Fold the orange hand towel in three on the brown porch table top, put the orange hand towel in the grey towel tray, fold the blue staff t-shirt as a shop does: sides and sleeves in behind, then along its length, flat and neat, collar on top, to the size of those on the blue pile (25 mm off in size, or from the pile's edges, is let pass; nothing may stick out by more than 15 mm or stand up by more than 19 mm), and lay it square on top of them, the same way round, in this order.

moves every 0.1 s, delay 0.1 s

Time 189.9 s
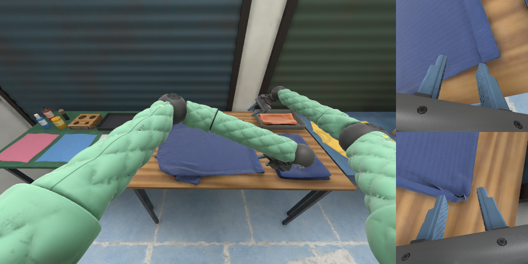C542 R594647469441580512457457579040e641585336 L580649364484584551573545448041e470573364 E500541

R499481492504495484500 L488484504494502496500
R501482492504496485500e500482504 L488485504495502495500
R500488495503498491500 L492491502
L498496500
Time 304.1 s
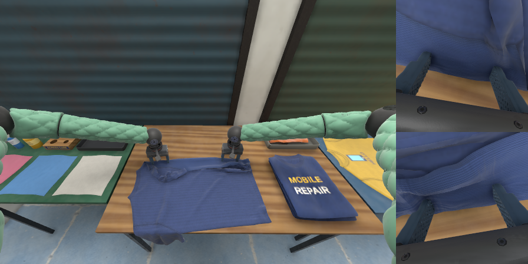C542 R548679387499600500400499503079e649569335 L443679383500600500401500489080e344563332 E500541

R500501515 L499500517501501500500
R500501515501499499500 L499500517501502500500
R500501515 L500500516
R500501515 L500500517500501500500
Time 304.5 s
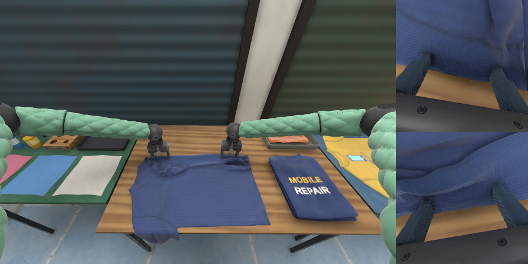C542 R547679394500600500400500502079e647569337 L443679391500600500400500492080e346563334 E500541

R501501515500500500500 L499500517500501500500
R501501515 L499500517501502500500e513502511
R500501514 L499500517
R500501514 L499500517500501500500
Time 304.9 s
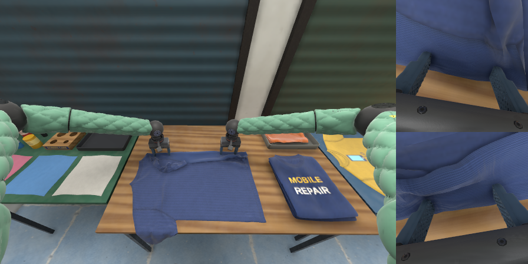C542 R547680401499600500400499502079e644570339 L442680399500600501400500494080e350563337 E500541

R500501515501499499500 L499500517500501500500
R500501515e488502509 L500500517501502500500
R500501515e485502511 L499500517
R500501515 L499500517500501500500
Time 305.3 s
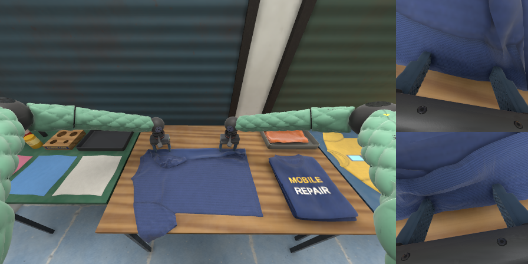C542 R547679407500600500400500501079e641569341 L442679406500600500400500496080e352564339 E500541

R501501515 L500500517500502500500
R501501514 L500500517
R500501515 L499500517501501501500
R500501515500499500500 L499500517e516504512
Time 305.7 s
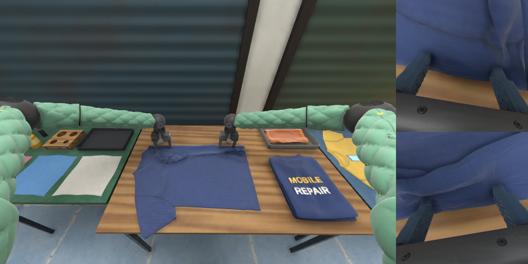C542 R547680415500600500400500501079e638570344 L442680414500600500400500498080e356565342 E500541

R501501515 L500500517500501500500e514504510
R501501513 L499500516500502500500e513506509
R500501508 L499500510
hold
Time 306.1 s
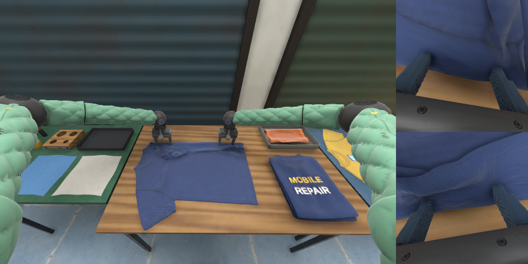C542 R547679420499600500400499500079e635570345 L442679420500600500400500500080e359564344 E500541

L500500500501500500500
hold
R501500499
R501492499
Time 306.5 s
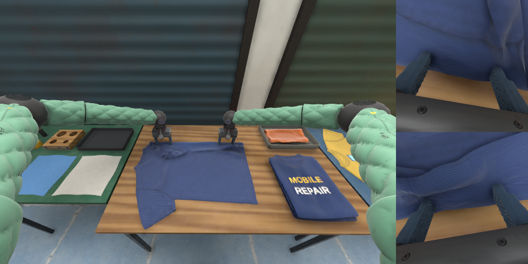C542 R547679420499600500400499500079e635571345 L442679421500600500400500500080e359565344 E500541

R502482499e497492503
R502476499
R502476499500499499497
R504484497500492499500
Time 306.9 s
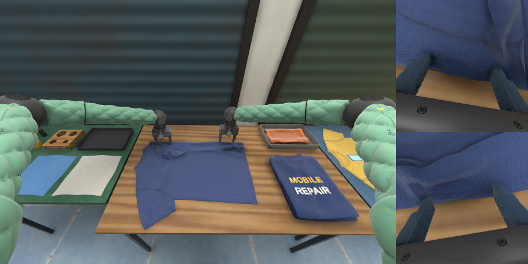C542 R548672420500600500400500500079e637566344 L442679420500600500400500500080e359564343 E500541

R507491497500485500500
R509495497500482500495
R509495497500482500493e501500499
R508495496500482500500e500499500
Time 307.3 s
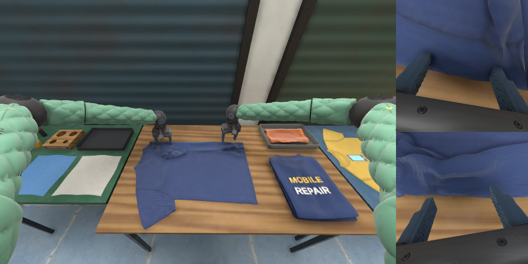C542 R551669419500600500403500474069e640564342 L442679420500600501400500500080e359564343 E500541

R507495496500483500497
R508496496500482500500
R509495496500482500496
R509495496500482500500e500500500
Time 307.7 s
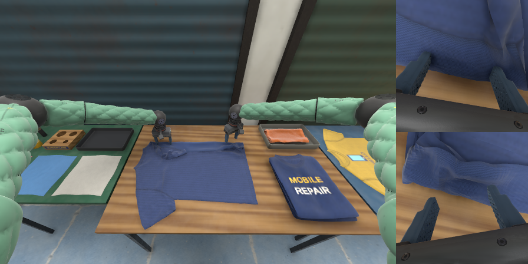C542 R554667418500600500412500452062e642563340 L442679421500600501400500500080e359564343 E500541

R508495497500482500496e499499501
R508495497500482500500e501501499
R508495496500482500497e501502499
R508495496500482500500e500501500
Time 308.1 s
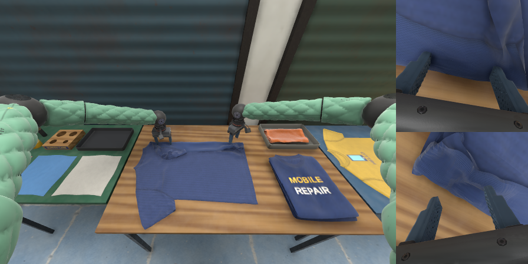C542 R558665416500600500432500427055e646561337 L442679421500600501400500500080e359565343 E500541

R508496496500482500496e500502500
R508495497500482500500e500500500
R508495497500482500496
R508495496500482500500
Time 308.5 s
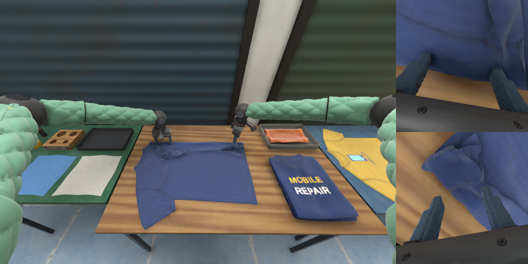C542 R562664415500600500455500411047e648559335 L442679421500600501400500500080e359564343 E500541

R508495496500483500497
R508495497500483500500
R508495497500482500496
R508495496500481500500e500500500
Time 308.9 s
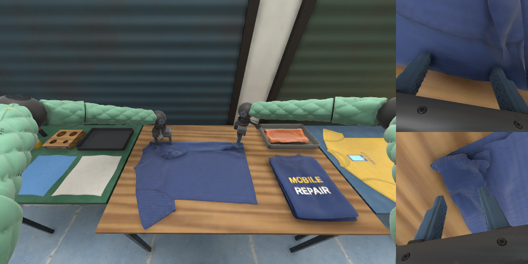C542 R565662414500600500477500403040e651559333 L441679421500600501400500500080e359564344 E500541

R507495496500483500500e500499500
R504496498500490500500e497500503
R501498499e494503504
hold
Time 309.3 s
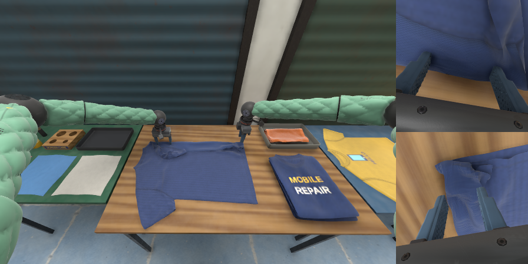C542 R568660414500600500497500400040e653557332 L441678421500600501400500500080e358564344 E500541

hold
hold
hold
R499497499
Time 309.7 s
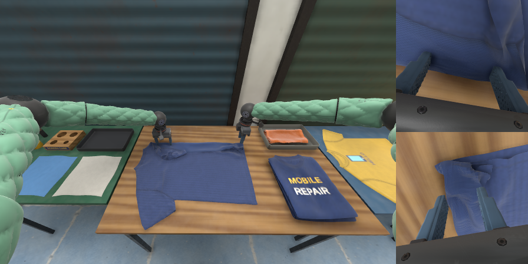C542 R568663413500600500497500400040e653559332 L441681421500600501400500500080e359565344 E500541

hold
R499498499
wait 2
R498514491501500500503
R498528483
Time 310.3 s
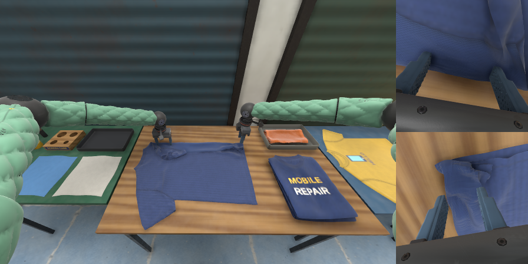C542 R567662413500600500496500400040e653559332 L441681421500600501400500500080e359565344 E500541

R499529486
R499519496500500500500
R499517499e488511510
R499515499e489509509
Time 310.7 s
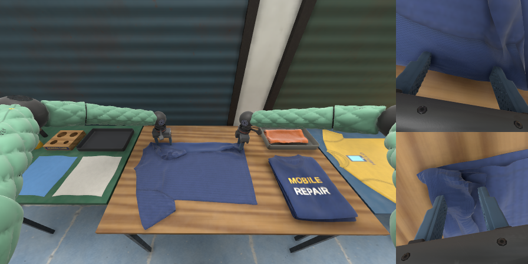C542 R567674409500600500496500400043e652565331 L441681421500600501400500500080e359565344 E500541

R499508499
R500502498500500500497
R500498499500500500509
R500498499500500500490
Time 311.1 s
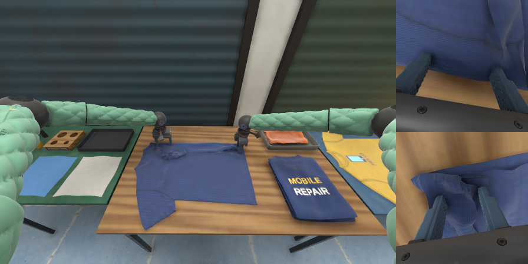C542 R567679409500600500497500400043e651567332 L442681421500600501400500500080e359566344 E500541

hold
hold
hold
R500499499500500500494
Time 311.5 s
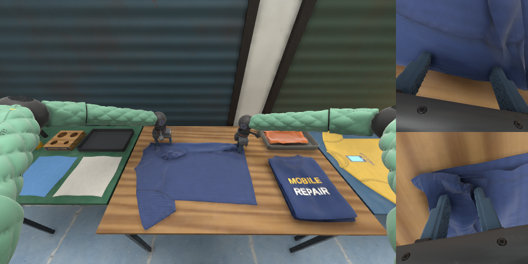C542 R567679409500600500497500400033e651567332 L441681421500600501400500500080e359566344 E500541

hold
hold
hold
R499498499500500499493
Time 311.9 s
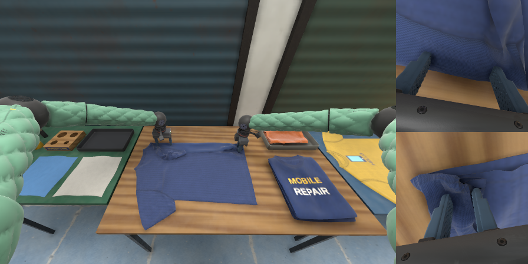C542 R567679409500600500497500400027e651567332 L441681421500600501400500500080e359566344 E500541

hold
hold
hold
R500499499500500500493
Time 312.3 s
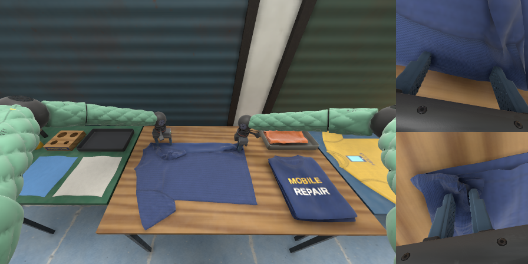C542 R567679409500600500497500400020e651567333 L442681421500600501400500500080e359566344 E500541

hold
hold
hold
R500498499500500500495
hold
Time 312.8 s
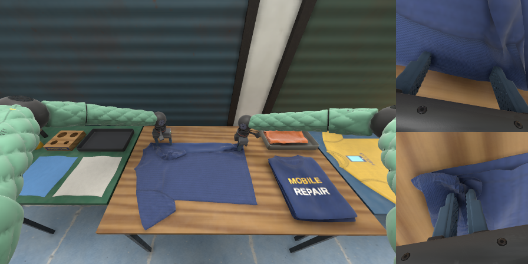C542 R567679409500600500497500400006e651567333 L441681421500600501400500500080e359566344 E500541

R500499499501500500503
hold
R499499499500500500497
R499498499500500500497
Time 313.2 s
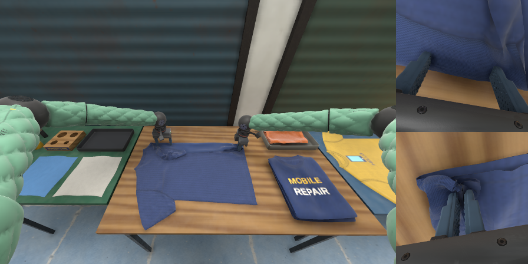C542 R567679409500600500497500400003e651567332 L441681421500600501400500500080e359566344 E500541

hold
R500498499500500500504
R500499499500500500495
hold
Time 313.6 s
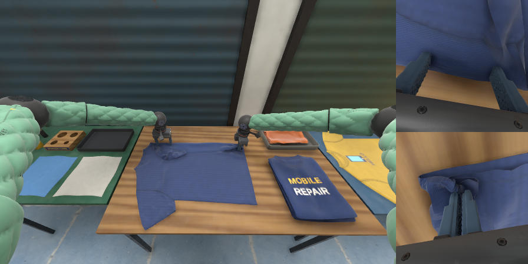C542 R567679409500600500497500400004e651567332 L441681421500600501400500500080e359566344 E500541

hold
hold
R499497499501500500500
R500492497505500500500
R501486495509500500500
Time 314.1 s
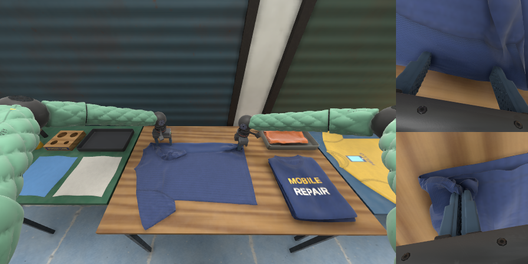C542 R567679409500600501497501400003e651567332 L442681421500600501400500500080e359566344 E500541

R501484494511500500500
R501485495511500500500
R500490497
R499496499502500500500
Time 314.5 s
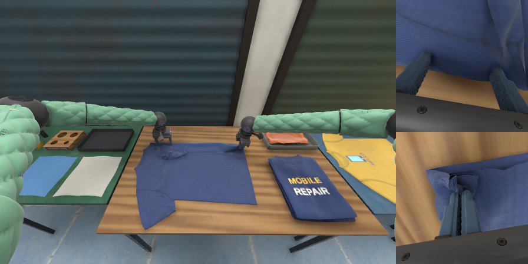C542 R567673407500599516497516401003e657564327 L441681421500600501400500500080e359566344 E500541

hold
R499499499
hold
hold
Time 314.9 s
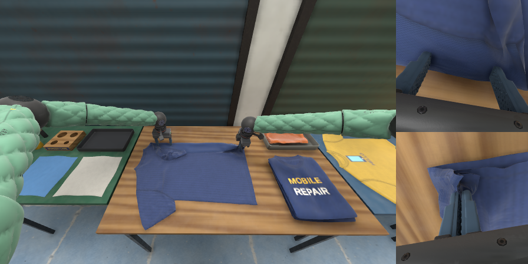C542 R567673407500599517497517402003e658564326 L441681421500600501400500500080e359566344 E500541

R501498499
R501499499
hold
hold
hold
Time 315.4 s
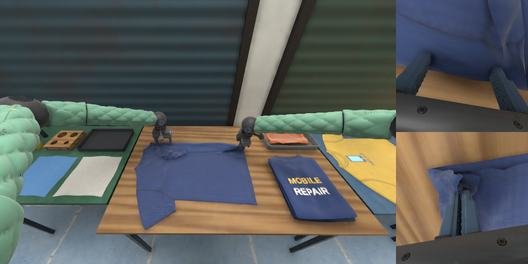C542 R568673407500599517497517402003e658564326 L441681421500600501400500500080e359566344 E500541

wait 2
R500498495505500500500
R501499490510500500500e506501494
R502499488512500500500e507504492
R502498489512500500500e507508491
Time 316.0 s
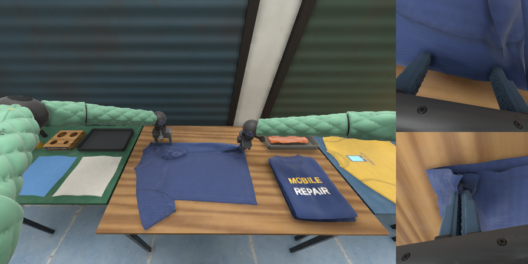C542 R568672404500596529497529404002e662563322 L441680421500600501400500500080e359565344 E500541

R501499489511500500500
R501500489511500500500
R500500489510500500500
R500503488509500500500
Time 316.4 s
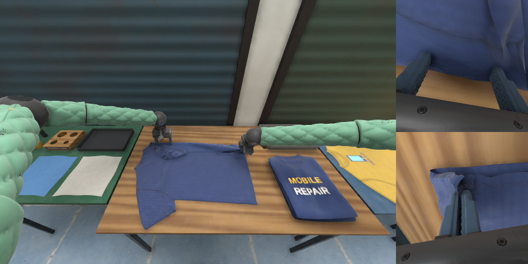C542 R568672400500591542497542409002e665566318 L441681421500600501400500500080e359565344 E500541

R500504488508500500500
R500504488508500500500
R500503488508500500500
R501504488507500500500
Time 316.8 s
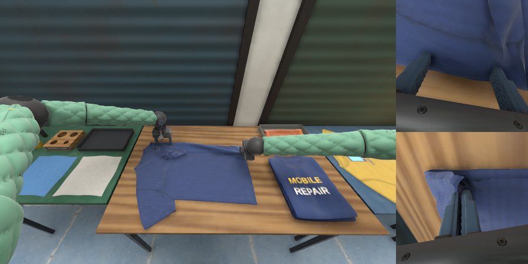C542 R569674395500585553496553415002e668571313 L441681421500600501400500500080e359565344 E500541

R500501493504500500500
R500500497502500500500
hold
hold
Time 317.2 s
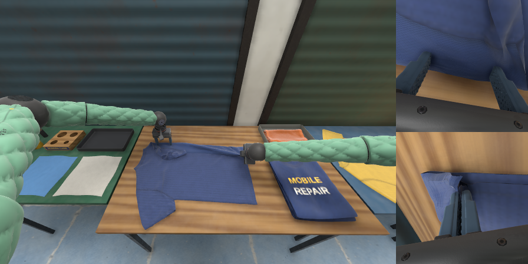C542 R569676393500582558496557418002e670574310 L441681421500600501400500500080e359565344 E500541

R499498499
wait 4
R499499498500500499510
R499499497500500499518
R500498496500500500500
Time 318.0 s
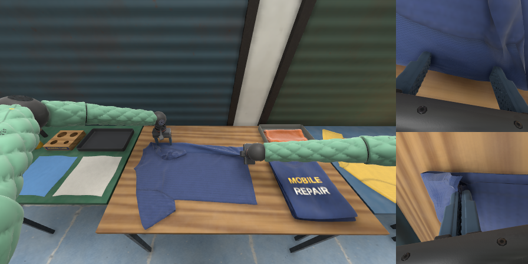C542 R569676393500582557497557418005e670574310 L441681421500600501400500500080e359565344 E500541

R500498496500500500515
R500498496
R500498495499500500500
R500493492495500500500e498491505
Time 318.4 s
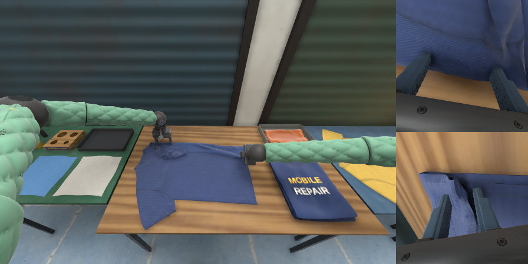C542 R569675391500582557497557418030e670574309 L441681421500600501400500500080e359565344 E500541

R499487489491500500505
R499485487489500500500
R499486488489500500500
R496487497488500500500
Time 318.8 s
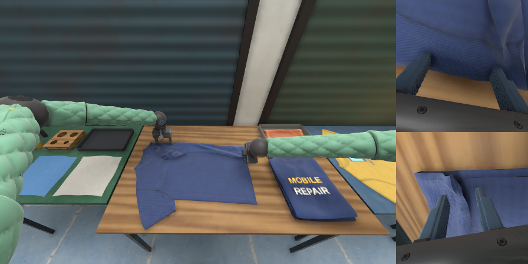C542 R569671387500589546497546411035e671568309 L441681421500600501400500500080e359565344 E500541

R493487507486500500500
R491487512485500499500
R490487512485500499504e478486529
R491487512486500500500
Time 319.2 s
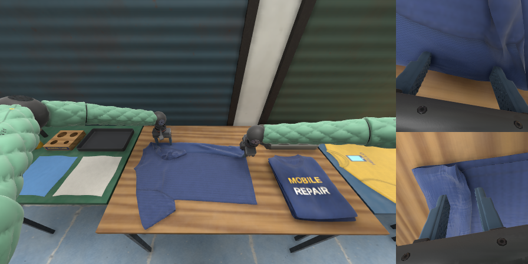C542 R566665391500597523497523403035e665561318 L441681421500600501400500500080e359565344 E500541

R492487512486500500505
R491487511486500500500
R492487510487500500500
R495491506492500500500
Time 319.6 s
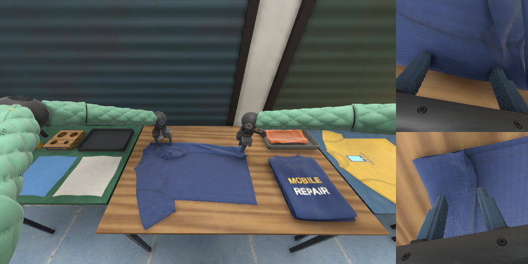C542 R563660396500600503497503400040e658557326 L441681421500600501400500500080e359565344 E500541

hold
R499499499500500500500
hold
hold
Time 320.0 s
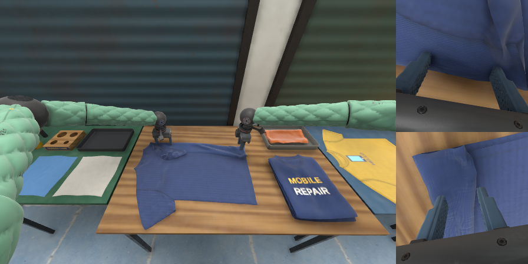C542 R562660397500600500497500400040e657557327 L441681421500600501400500500080e359565344 E500541

R483499505500500500496e482502518 L500497499
R465500510500500500492e469502530 L500494499
R457500512 L499492499
R457500512500500500496 L498490499
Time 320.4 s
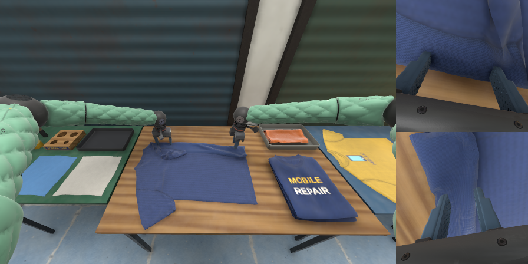C542 R553660400500600500497500400032e652556332 L441679421500600501400500500080e359565344 E500541

R458500511 L499489498
R460500511501500500496e462508528 L500490498
R461500511e461505527 L501490498
R460500512500500500496 L501490499
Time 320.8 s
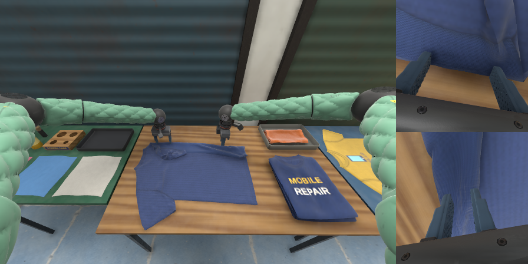C542 R535661405500600500497500400024e638559343 L442676420500600501400500500080e358563343 E500541

R460501512 L500492499
R459500511 L500491499500500500497
R462505510e460511520 L503494496
R465509509501500500497e461511518 L506496494500500500496
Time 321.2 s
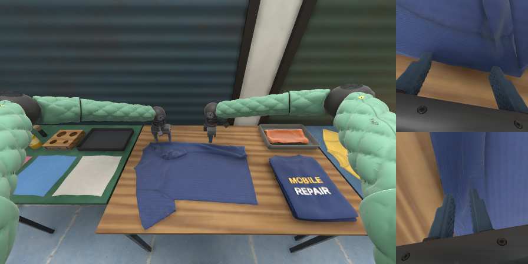C542 R517661411500600499497499400020e623560353 L442672420500600501400500500077e357561342 E500541

R466511509e461516516 L507498493
R466512508e462518514 L507499492500500500496
R465511509e459516514 L508498493
R465512509500500500497e459518512 L508499492500500500497
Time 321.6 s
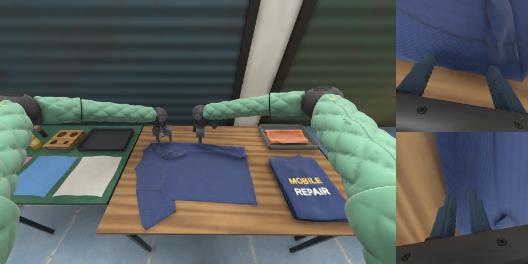C542 R501667415500600500497500400017e608565359 L445673417500600501400500500069e358561342 E500541

R466510509e460518510 L507498493
R469510507e463516508 L507498493
R481506504
L502498498
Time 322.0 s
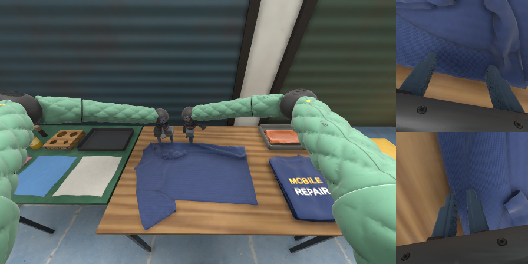C542 R487672419501600499497499400014e593569364 L448672415501600501400501500066e359561342 E500541

R501497500501500501500
R501498499
R501500499
R501507499
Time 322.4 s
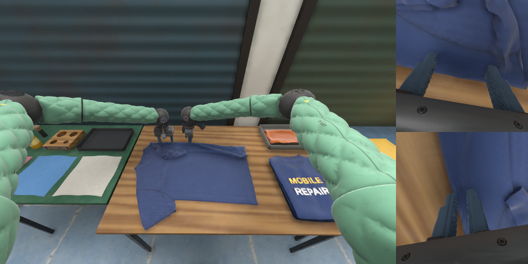C542 R487672419500600500497500400014e591570364 L448672415500600501400500500066e358561343 E500541

R501514499
R501518499
R501516498
R501509498
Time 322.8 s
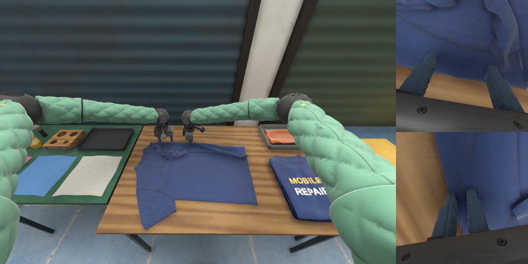C542 R487680419500600500497500400014e590575364 L448672415500600500400500500066e359561342 E500541

hold
hold
hold
L502505499
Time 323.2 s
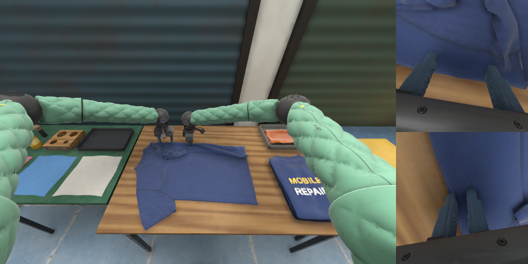C542 R487680420500600500497500400014e590575364 L448672415500600501400500500066e359561343 E500541

L502512499
L502515498e512511508
L502513498e512510508
L502506499e508510505
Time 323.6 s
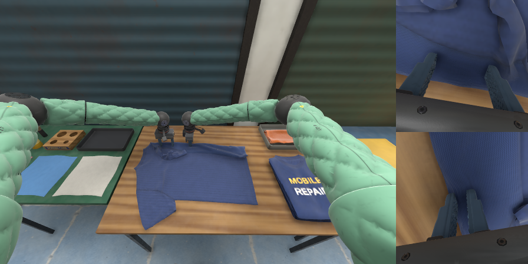C542 R487680420500600500497500400014e590575364 L448679414500600500400500500066e361564344 E500541

hold
hold
hold
L500499491
L500499483
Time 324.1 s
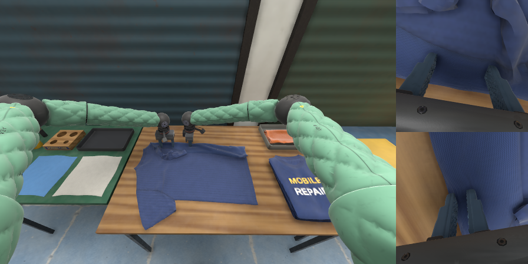C542 R487680420500600500497500400014e590575364 L448679414500600501400500500066e361564344 E500541

L500498481
L500498481
L499499480e499502499
L499499480
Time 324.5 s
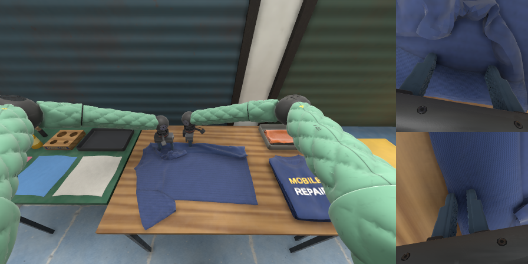C542 R487680420500600500497500400014e590575364 L448680406500600501400500500066e356564341 E500541

L500498481
L500499481
L499499481
L499498480
